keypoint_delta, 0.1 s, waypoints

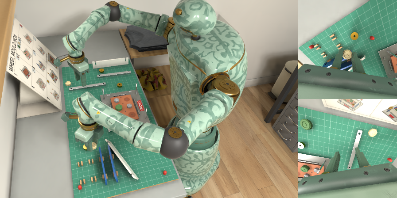R -273 781 892, 1 100 -1, -67 1 74, 45. L -162 784 536, -2 100 -1, 43 1 90, 26. Base. Camera 867, 4 70 71, 100 -6 0

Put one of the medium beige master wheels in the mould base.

R423534548498500500499500501 L543472598490500480517501524 B500500501
